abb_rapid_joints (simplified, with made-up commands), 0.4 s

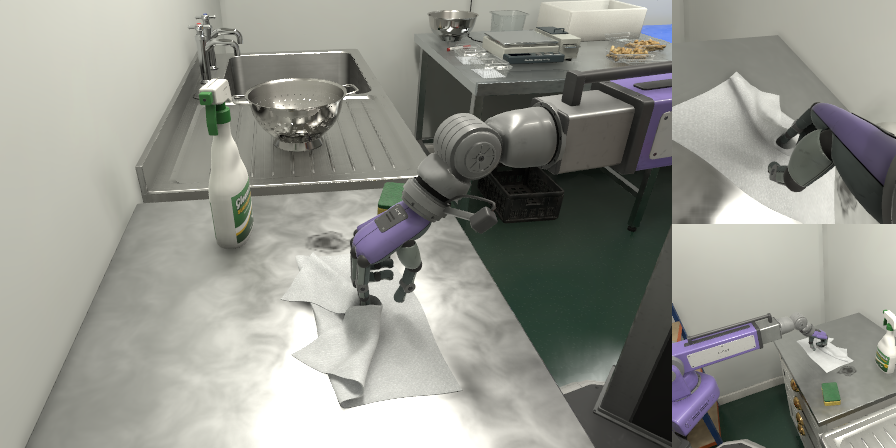R joints 39 88 70 1 -52 -1, 567 -402 932, -2 2 -100, 79 -62 -3, 16, tips 15 23 122, 15 72 123, 6 36 87, -8 31 78, -18 32 70. Torso joints 659. Camera 1021 -112 1379, -66 -54 -52, -63 78 -1
MoveAbsJ [39.4,87.6,69.6,0.9,-52.1,-1.5], v10, fine, tool0;
g_MoveTo 15.8;
Set_thumb [15.0,23.2,121.6];
Set_index [15.2,71.6,122.8];
Set_middle [6.1,36.4,86.7];
Set_ring [-8.5,31.3,78.4];
Set_little [-18.1,32.1,70.4];
Set_torso [658.8];

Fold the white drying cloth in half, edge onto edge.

MoveAbsJ [39.3,88.5,70.0,0.7,-53.1,-1.0], v20, fine, tool0;
g_MoveTo 16.0;
Set_thumb [14.8,23.3,121.6];
Set_index [15.1,72.0,122.8];
Set_middle [6.0,36.1,86.6];
Set_ring [-8.5,31.2,78.0];
Set_little [-18.4,32.7,71.2];
